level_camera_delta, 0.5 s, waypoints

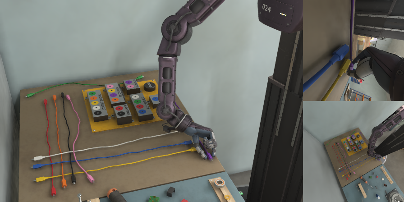R 179 823 938, 28 61 -74, 94 0 35, 8, tips 12 24 105, 13 54 105, 5 36 63, -9 33 56, -18 33 50. Base. Camera 829, -1 55 84, 100 1 0

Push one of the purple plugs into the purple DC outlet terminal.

R500502501500500500494t500505500i500496500m500500500r500500500l500500500 B500500500
